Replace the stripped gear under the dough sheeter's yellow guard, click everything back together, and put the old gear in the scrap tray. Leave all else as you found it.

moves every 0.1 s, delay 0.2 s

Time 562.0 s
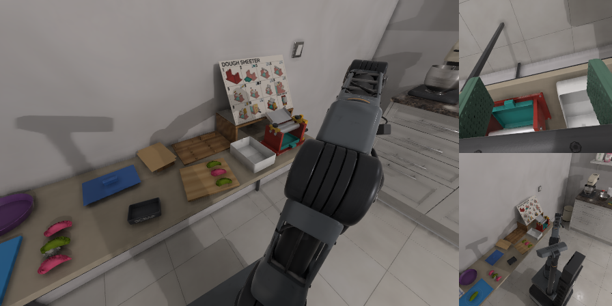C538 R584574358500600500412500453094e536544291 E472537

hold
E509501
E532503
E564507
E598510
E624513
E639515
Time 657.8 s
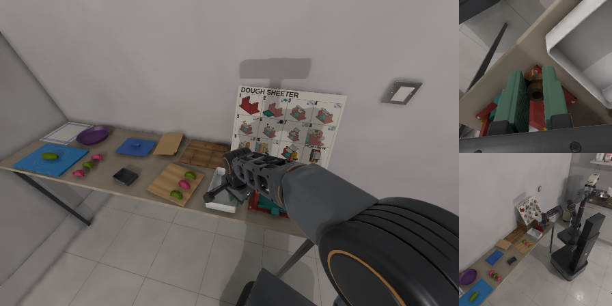C544 R514633325500600500436500576017e544543255 E533544

R553495484500511500500
R553495484499511499500
R553495484499510499500
R554496484500511499500
R554495484500511499500
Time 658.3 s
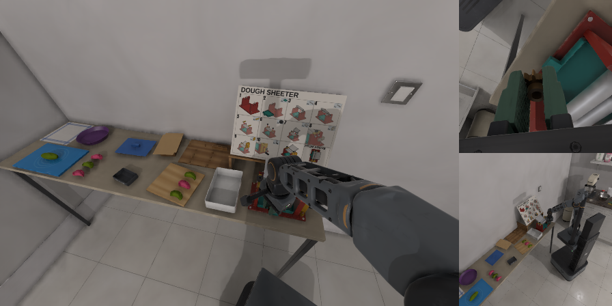C544 R542630317499600500453500588017e552539242 E533544

R555495485500511499500
R555496485499511499500
R554496484499511499500
R554495484500511499500
R553495485500510499500
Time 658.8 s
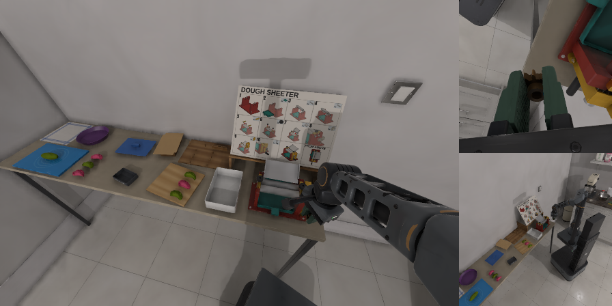C544 R571628308499600500473500596017e554538235 E533544

R552495486500510499500
R541497489500508499500
R528498492500505500500
R514499496499502500500
R506499499
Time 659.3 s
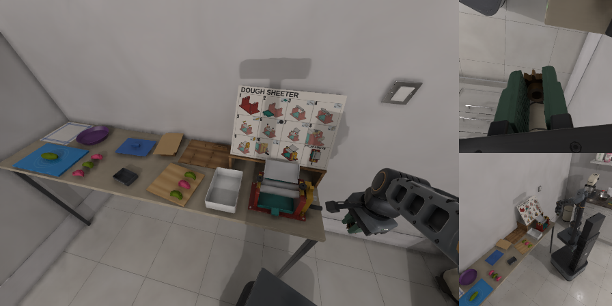C544 R596626300499600500490500600017e556538236 E533544

R501500501500500499500
R500500501
hold
hold
B499500505
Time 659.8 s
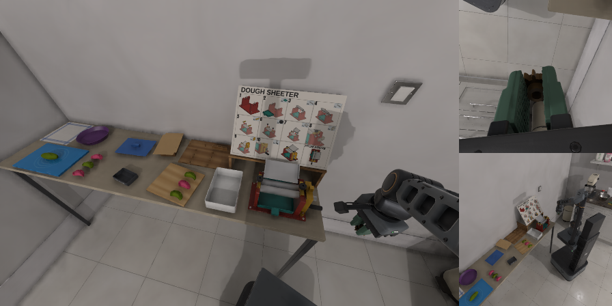C544 R598626300500600500491500600017e557538236 E533544

B497500513
B495500523
B493500533
B491500541
R499500500 B489500549
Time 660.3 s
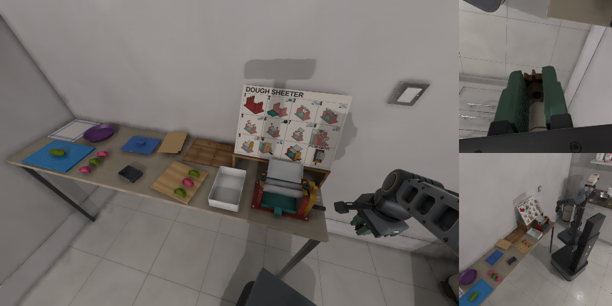C544 R598625300500600500491500600017e556538236 E533544

B488499556
B486499564
B485499568
B484499573
B483499578
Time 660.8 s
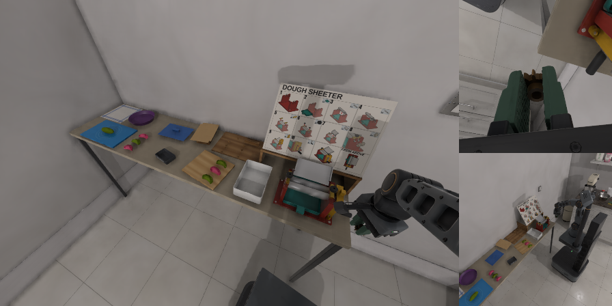C544 R598626300500600500491500600017e556538236 E533544

B482499581
R499499500 B482498582
B482498584
B482498583
B482498580
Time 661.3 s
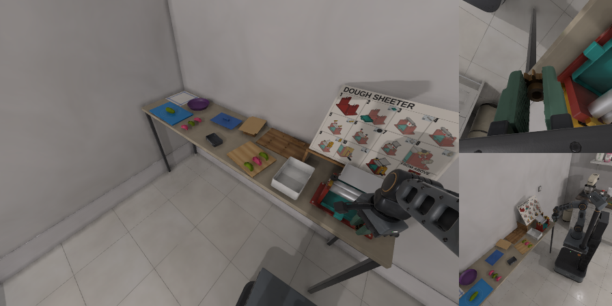C544 R598625300500600500491500600017e556538236 E533544

B482498578
B484499572
B485499567
R501500500 B486499562
B487499557
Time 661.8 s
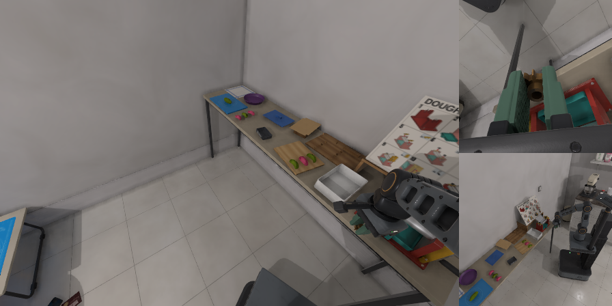C544 R598625300500600500491500600017e556538236 E533544

B489499549
B491499540
B493499532
R501500500 B495499523
B497499513
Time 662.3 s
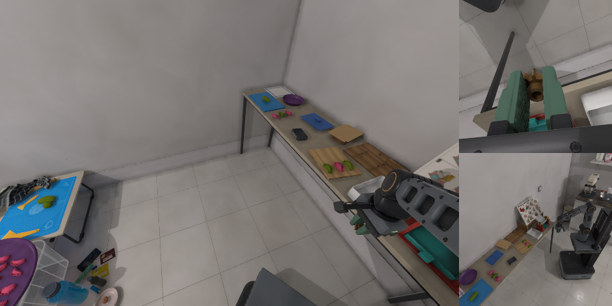C544 R598625300500600500491500600017e556538236 E533544

R501500499 B500500505
B507500506
B517500513
R501501502 B528500523
R500501502 B537501532
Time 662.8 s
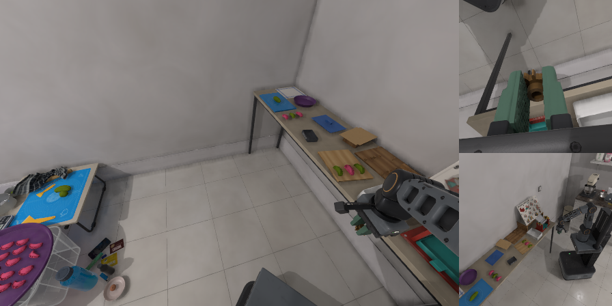C544 R598625300500600500491500600017e557538238 E533544

B546501540
B553502544
B560503549
B565503553
B567503552
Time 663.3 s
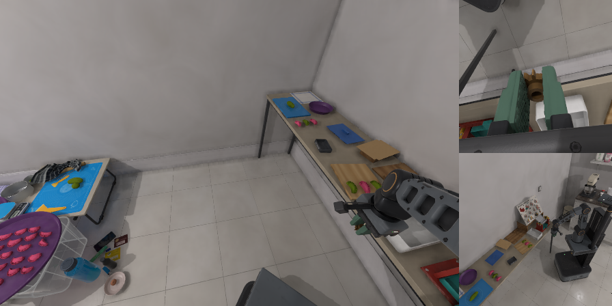C544 R598625300500600500491500600017e558538240 E533544

B569504554
B568504555
B566504552
B563503548
B557503543
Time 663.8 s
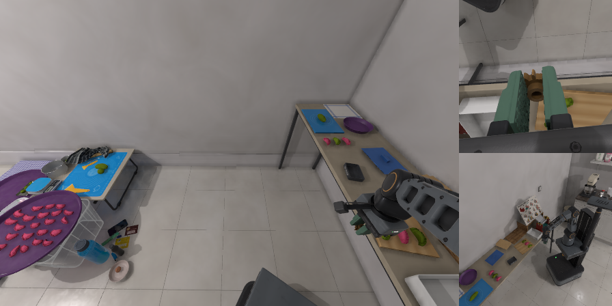C544 R598625300500600500491500600017e558538239 E533544

B549502536
B542502531
B532502523
B522501516
R500499498 B511501506
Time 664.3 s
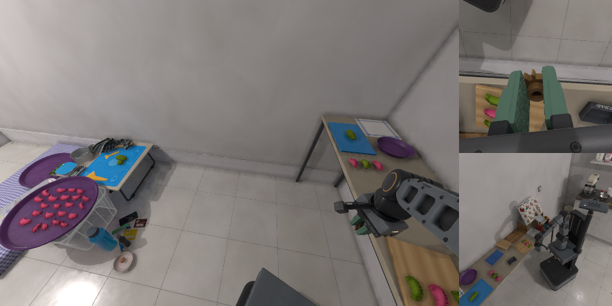C544 R598626300500600500491500600017e557538237 E533544

hold
hold
hold
hold
hold
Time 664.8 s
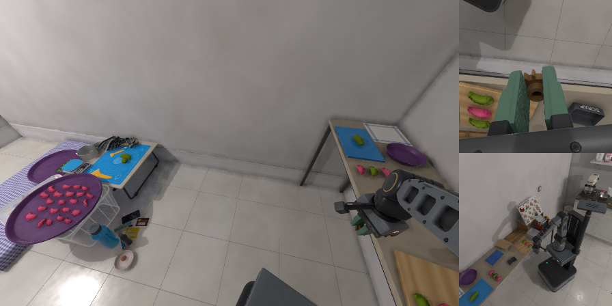C544 R598625300500600500491500600017e557538236 E533544

B500500500
E491499
E469498
E438495
E405493
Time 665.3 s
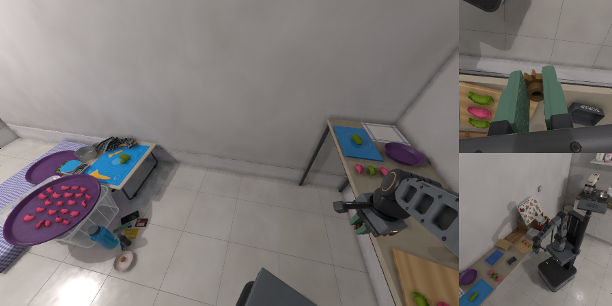C544 R595625303500600500487500599017e556539238 E531544

E377491
E359489
E354489
E361489
E381491
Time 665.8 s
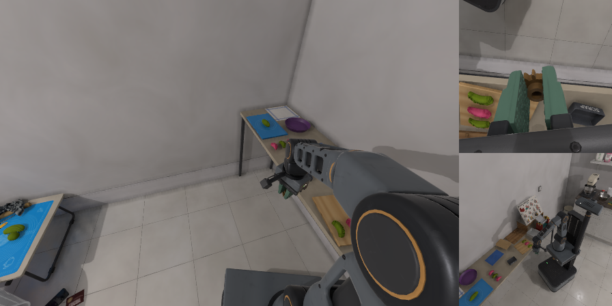C541 R533627343500600500431500573017e540540268 E495541

E411493
E446496
hold
hold
hold
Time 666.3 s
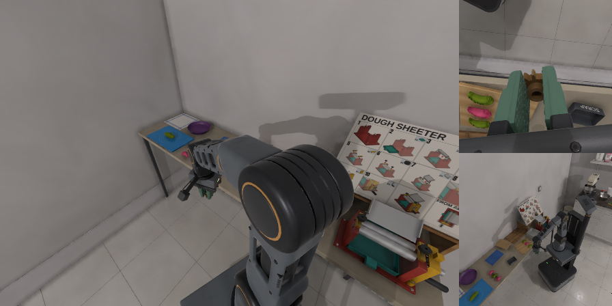C539 R479627345500600500406500535017e518540280 E469539

hold
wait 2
R499503510500502500500
R498506522500505500500
R497510537500508500500
R497512547500511500500
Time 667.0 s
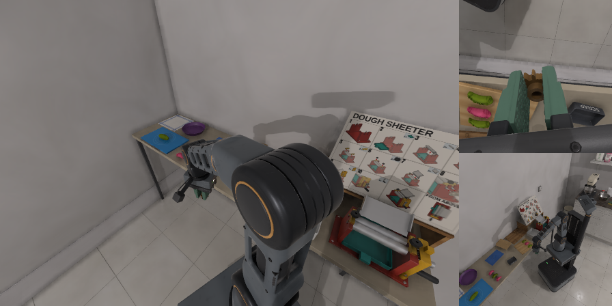C539 R477628348500600500407500536017e515541285 E468539

R496514552500512500500
R496514553501512500500
R496514554501512500500
R496514554501512500500
R496514553501512500500
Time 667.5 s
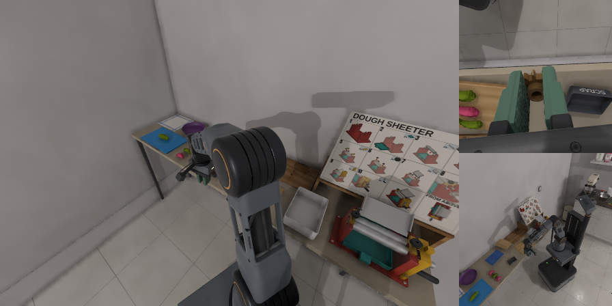C539 R475635373500600499416501554017e506549308 E468539

R496514553501512500500
R495514553501511500500
R496513550501511500500
R497510540501509500500
R498507527500506500500
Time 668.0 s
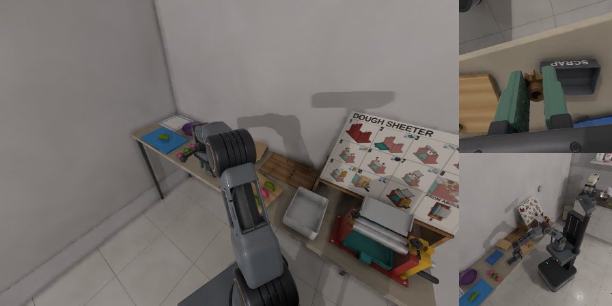C539 R473642402500600499429501571017e501566329 E468539

R499503514
hold
hold
hold
R504509505501501500500
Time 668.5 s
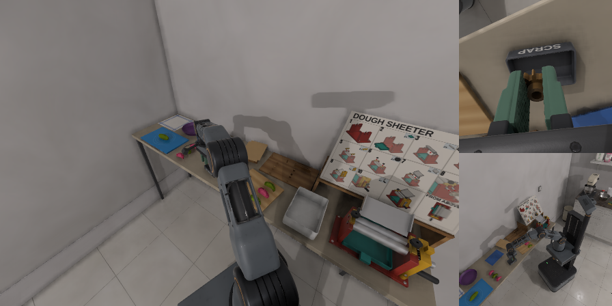C539 R472645411500600499435501576017e499573335 E468539

R509519511
R515530516500501501500
R516536516
R511534510
R504528504
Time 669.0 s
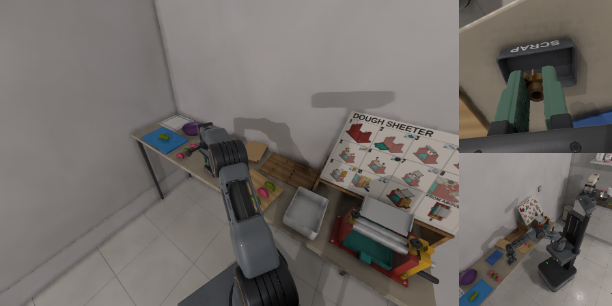C539 R477654416500600499436500577017e501580340 E468539

R500518500
R500511500
R500504500
R500502500
hold
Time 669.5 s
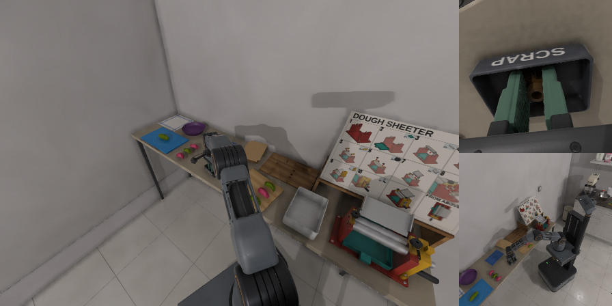C539 R478665418500600500436500577017e501584343 E468539

hold
R499501500500500500515
R499500500500500500511
hold
hold
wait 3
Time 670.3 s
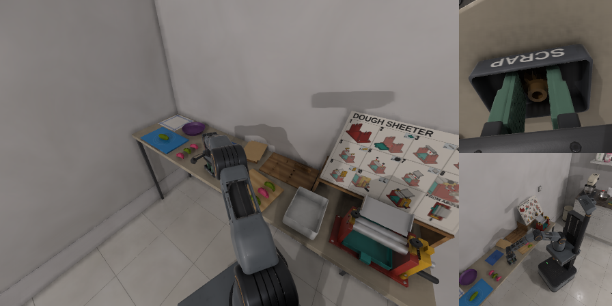C539 R478665418500600500436500577028e501584343 E468539

hold
R500492501500500500532
R499481500
R497470497
R492465493
R484462487
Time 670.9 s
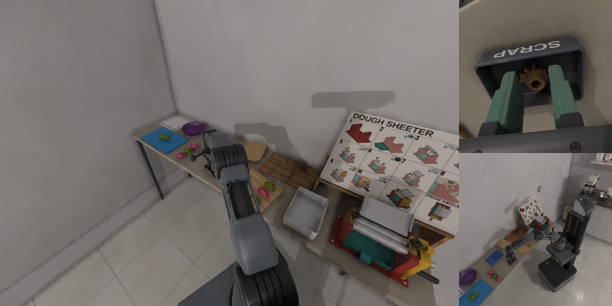C539 R478658418500600500436500577032e501581341 E468539

R477464481
R474468479
R475470480
R480476484
R487485489
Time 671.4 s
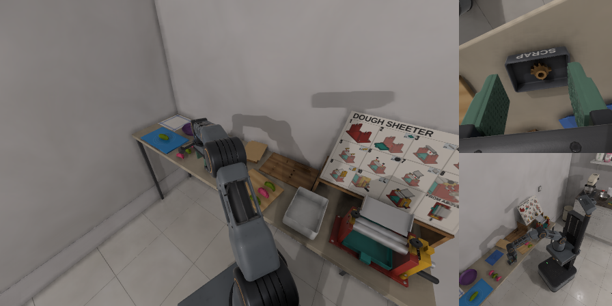C539 R466639409500600501436499577060e498570332 E468539

R494493495
hold
hold
hold
hold
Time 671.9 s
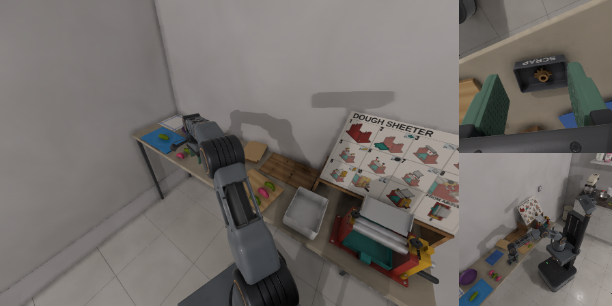C539 R463635406500600500436500577060e497568330 E468539

hold
hold
hold
hold
hold
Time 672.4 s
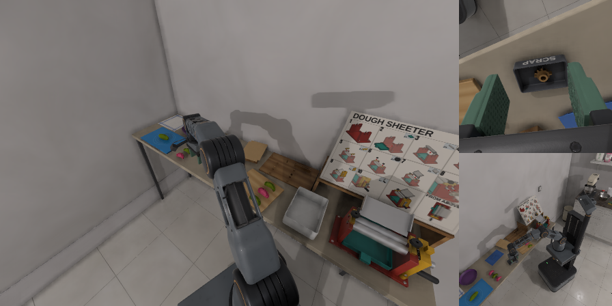C539 R463635406500600500436500577060e497568330 E468539

hold
hold
hold
hold
hold
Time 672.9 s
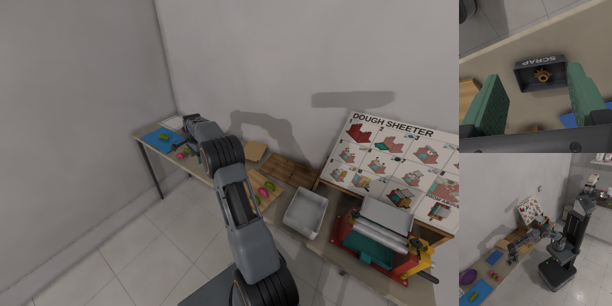C539 R463635406500600500436500577060e497568330 E468539

done
